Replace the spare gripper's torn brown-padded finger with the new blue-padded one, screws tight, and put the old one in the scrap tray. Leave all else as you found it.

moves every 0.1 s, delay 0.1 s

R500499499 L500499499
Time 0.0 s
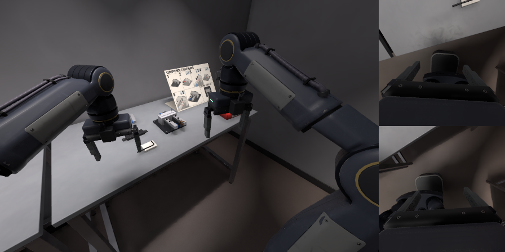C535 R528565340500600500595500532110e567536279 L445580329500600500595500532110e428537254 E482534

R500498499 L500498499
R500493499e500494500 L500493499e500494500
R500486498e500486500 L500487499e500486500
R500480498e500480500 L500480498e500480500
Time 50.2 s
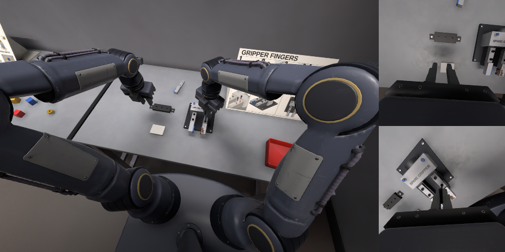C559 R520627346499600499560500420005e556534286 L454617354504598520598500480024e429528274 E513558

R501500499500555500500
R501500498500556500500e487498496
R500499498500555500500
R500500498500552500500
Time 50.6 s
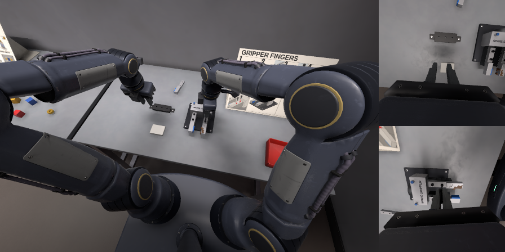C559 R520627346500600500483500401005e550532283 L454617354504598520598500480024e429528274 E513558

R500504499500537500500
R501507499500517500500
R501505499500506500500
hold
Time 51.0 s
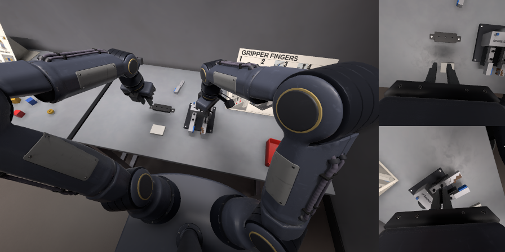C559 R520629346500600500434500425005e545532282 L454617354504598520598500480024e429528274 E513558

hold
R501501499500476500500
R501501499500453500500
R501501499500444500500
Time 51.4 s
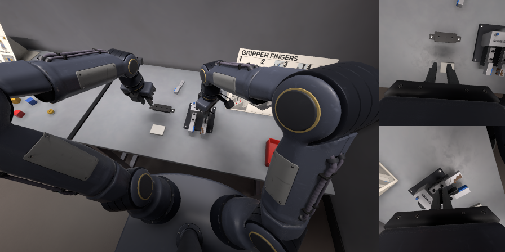C559 R520629346500600500451500413005e548533283 L454617354505598520598500480024e429528274 E513558

R501501499500443500500
R501501499500442500500
R501501499500442500500
R501501499500442500500
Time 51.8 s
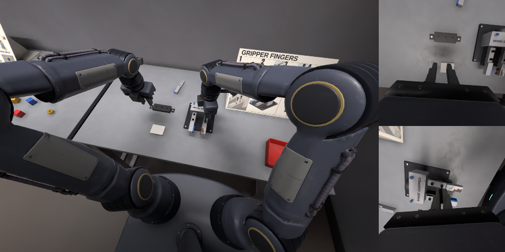C559 R520629346500600500530500405005e554534286 L454617354505598520598500480024e429528274 E513558

R501501499500442500500
R501501499499443500500
R501501499499443500500
R500501499500442500500
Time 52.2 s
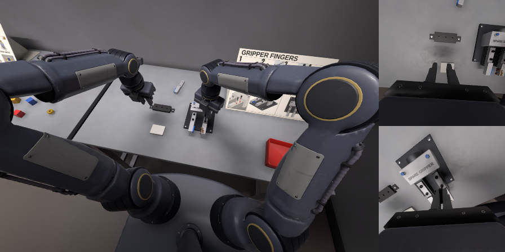C559 R519629346500600499591500458005e560536289 L454617354505598520598500480024e429528274 E513558

R500501499500443501500e517508509
R500501499500442501500
R500501499500443501500
R500501499500441500500
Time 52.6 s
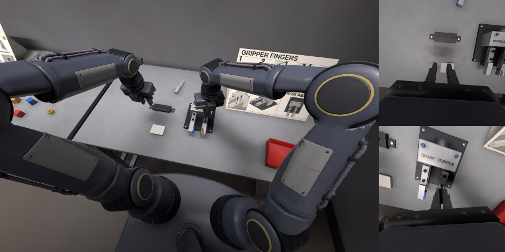C559 R519629346500600499593500538005e566539292 L454617354504598520598500480024e429528274 E513558

R500501499500443500500
R500501499500443500500
R500501499500443501500
R501501499500442501500
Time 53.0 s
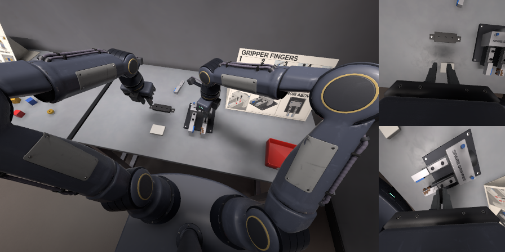C559 R519629346501600499535500594005e571542295 L454617354504598520598500480024e429528274 E513558

R500501499500443501500
R500501499500443500500e514512509
R500501499500442500500
R501501499500442501500
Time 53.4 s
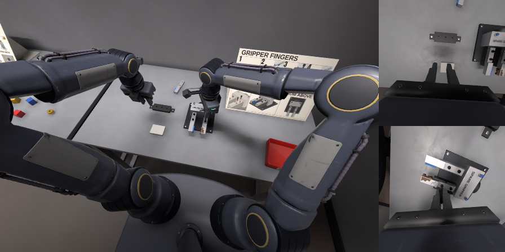C559 R519629346501600500465501594005e575545297 L454617354504598520598500480024e429528274 E513558

R501501498500443501500
R501501499500442501500
R501500499500447500500
R500497499500465500500
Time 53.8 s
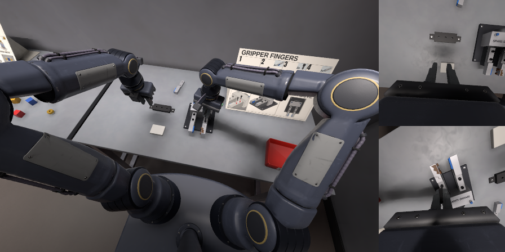C559 R519629346500600500404500529005e581551301 L454617354505598520598500480024e429528274 E513558

R500493499500489500500
R500493499500519500500
R500496499500543500500e495492494
R501499499500554500500e493491494
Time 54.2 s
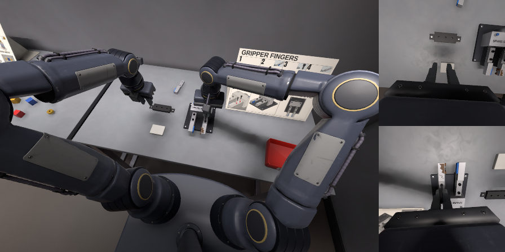C559 R519627345501600500402501521005e580550300 L454617354504598520598500480024e429528274 E513558

R501499499501556500500
R500499499501555500500
R500499499500557500500
R500499499500555500500
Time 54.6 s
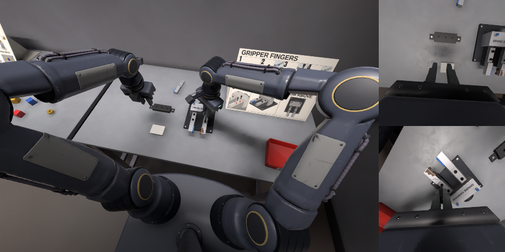C559 R519627345501600500447500585005e576545297 L454617354504598520598500480024e429528274 E513558

R501499499500555500500
R501499499500556500500
R500499499500556500500
R500499499500555500500
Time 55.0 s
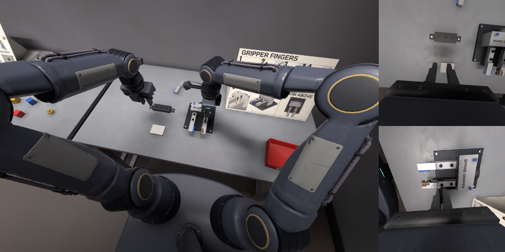C559 R519627346500600500526500597005e571541294 L454617354504598520598500480024e429528274 E513558

R501499499500555500500e491494495
R501499499500555500500
R501500499500556500500
R500500499500555500500
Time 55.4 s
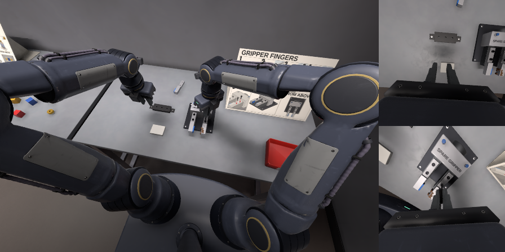C559 R519627346500600499592500538005e565538290 L454618354504598520598500480024e429528274 E513558

R500499499500555500500
R501499499500555500500
R501499499501555500500
R501499498501555500500
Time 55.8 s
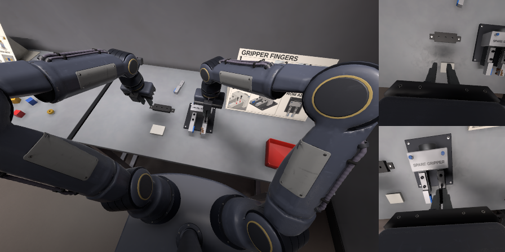C559 R519627346500600499591500459005e560535287 L454618354504598520598500480024e429528274 E513558

R501499498500555500500
R501500499500556500500
R500500499500556500500
R500499498500556500500e488498495
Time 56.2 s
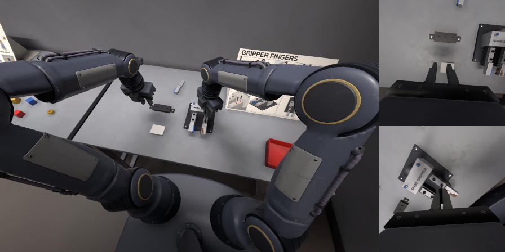C559 R520627346500600500543500410005e555533285 L454618354504598520598500480024e429528274 E513558

R501499498500555500500
R501499499500555500500
R501500499500553500500
R500504499500536500500
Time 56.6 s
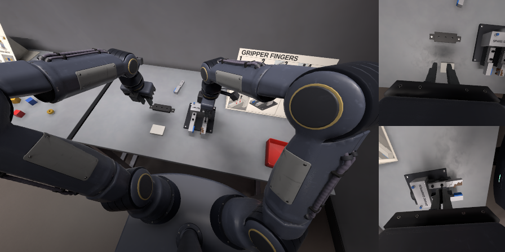C559 R519627345499600500464500407005e550532282 L454617354504598520598500480024e429528274 E513558

R501507499500517500500
R501505499500506500500
hold
hold
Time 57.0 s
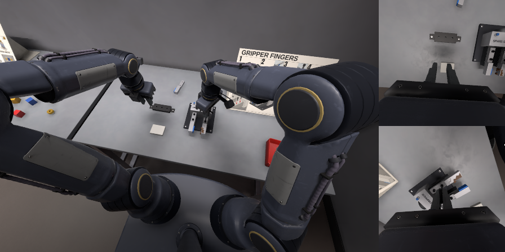C559 R520629346499600500434500425005e546532282 L454617354504598520598500480024e429528274 E513558

R501501499500477500500
R501501499500454500500
R501501499500444500500
R501501499500444500500
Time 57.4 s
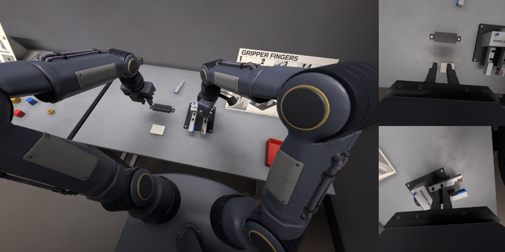C559 R520629346500600500470500405005e550533284 L454617354505598520598500480024e429528274 E513558

R501501499500443500500
R501501499500444501500
R501501499500444501500
R501501499500443500500
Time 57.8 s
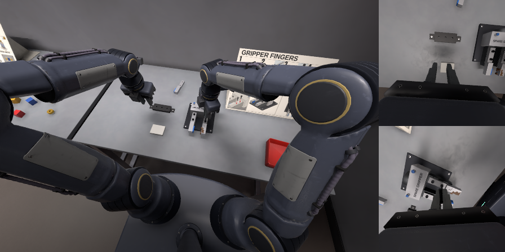C559 R520629346500600500539500408005e555534286 L454617354505598520598500480024e429528274 E513558

R500501499500443500500
R500501499500443500500
R500501499500442500500e517508509
R501501499500444501500
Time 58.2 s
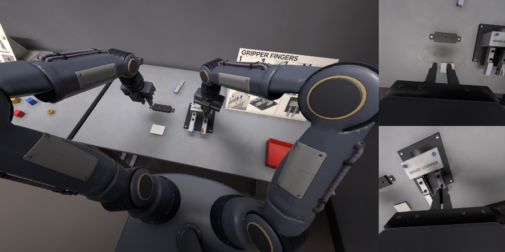C559 R519629346500600499597500475005e562537290 L454617354505598520598500480024e429528274 E513558

R501501499500444501500
R500501499500443500500
R500501499500443500500
R500501499500444500500
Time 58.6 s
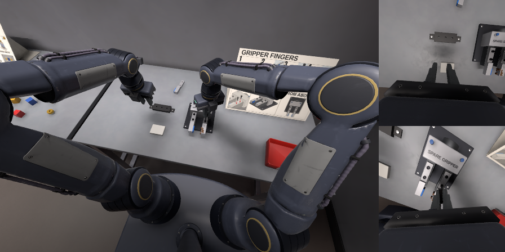C559 R519629346500600499589500545005e567539292 L454617354505598520598500480024e429528274 E513558

R500501499500443501500
R500501499500443501500
R500501499500443501500
R500501499500443500500
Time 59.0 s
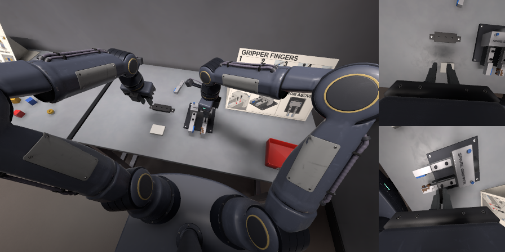C559 R519629346501600499530500595005e571542295 L454617354504598520598500480024e429528274 E513558

R500501499500444500500
R501501499500444501500e515512509
R501501499500443501500
R501501498500443501500
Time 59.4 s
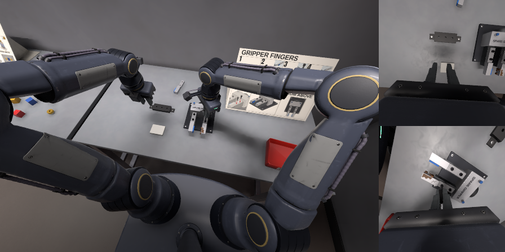C559 R519629346501600500451501587005e576546298 L454617354505598520598500480024e429528274 E513558

R500501498500444500500
R500501499500442500500
R501501499500443500500
R501500499500446501500e512516509
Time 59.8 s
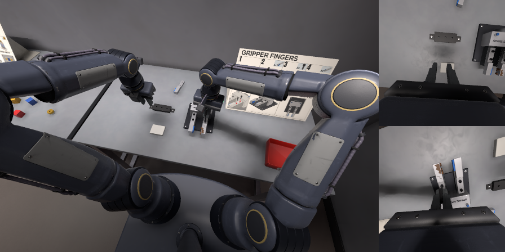C559 R519629346501600500401501514005e582552302 L454618354504598520598500480024e429528274 E513558

R501497499500467501500
R501493499500490500500
R501493500500519500500
R500496501500542500500
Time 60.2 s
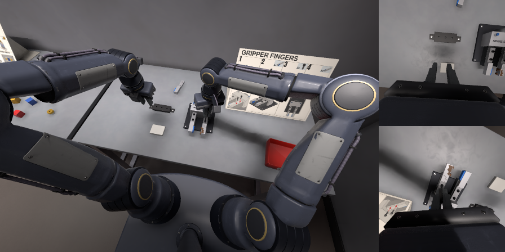C559 R519628345500600500403500476005e584554303 L454617354504598520598500480024e429528274 E513558

R501499502500553500500
R501499502500554500500
R501499502500555500500
R501499502500555500500e490492495
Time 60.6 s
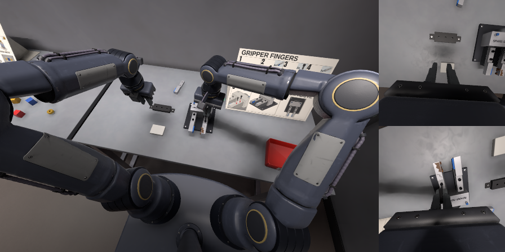C559 R520627347500600500415500552005e579548299 L454617354504598520598500480024e429528274 E513558

R501499501500555499500
R501500501500554499500
R500499502501555500500
R501499502501555500500
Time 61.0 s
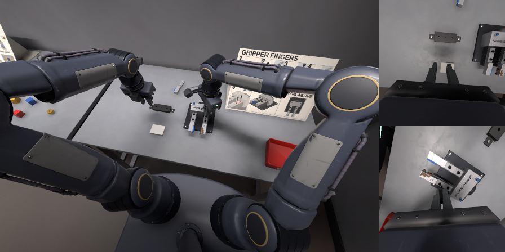C559 R520627348501600500478501598005e574544297 L454617354504598520598500480024e429528274 E513558

R501499502500556500500
R501499501500554500500
R501499501500554500500e491495497
R501499502500555500500
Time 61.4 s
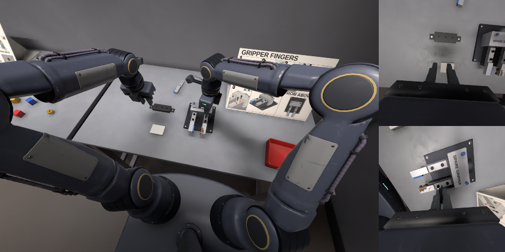C559 R520627349501600500556500583005e569541294 L454617354504598520598500480024e429528274 E513558

R501500502500554500500
R501500502500556500500
R501499501500555500500
R501499501501555500500
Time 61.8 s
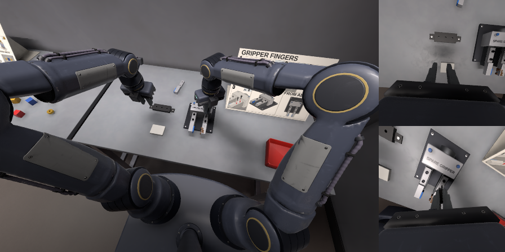C559 R520627350500600499599500517005e564539292 L454617354504598520598500480024e429528274 E513558

R501499501501555500500
R502499501500555500500
R502499502500554500500
R501500502500554500500
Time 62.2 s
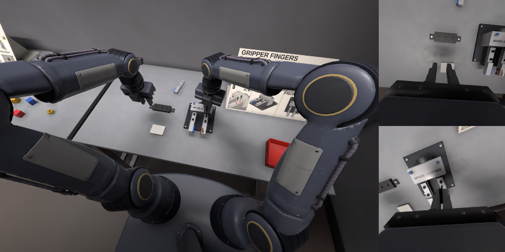C559 R521627351500600499580500440005e558537290 L454617354504598520598500480024e429528274 E513558

R501500501500555500500
R501499501500555500500e488498497
R501499501501554500500
R501499502501555500500
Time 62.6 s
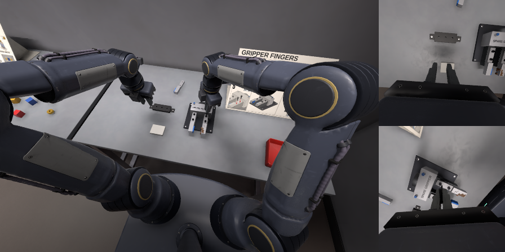C559 R521627352499600500513500401005e553535288 L454617354504598520598500480024e429528274 E513558

R501499501500555500500
R501500501500551500500
R501506500500534500500
R501510499500517500500
